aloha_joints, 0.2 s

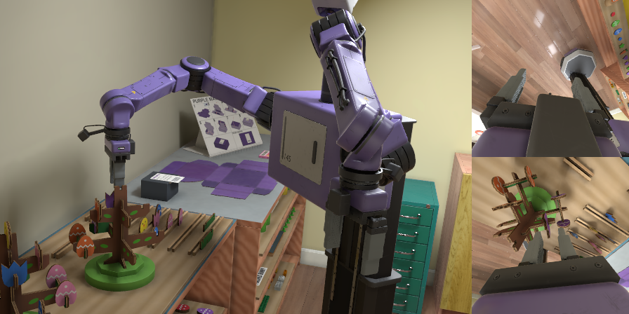R joints 121 54 54 98 78 94 10, 523 -299 1042, -1 -1 -100, -3 -100 1, 32. L joints 155 -14 -57 118 52 -75 -47, 334 484 1149, 0 0 -100, 0 -100 0, 94. Torso joints 815. Base. Camera 922 1194 1560, -44 -86 -27, -90 44 6
[2.713, -0.244, -0.991, 2.051, 0.916, -1.306, -0.828, 1.00, 2.105, 0.951, 0.945, 1.703, 1.358, 1.642, 0.168, 0.34, 0.815, 0.000, 0.000, 0.000]

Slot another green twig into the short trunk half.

[2.715, -0.247, -0.991, 2.054, 0.916, -1.306, -0.828, 1.00, 2.201, 1.111, 0.886, 1.887, 1.262, 1.717, 0.422, 0.34, 0.815, 0.000, 0.000, 0.000]
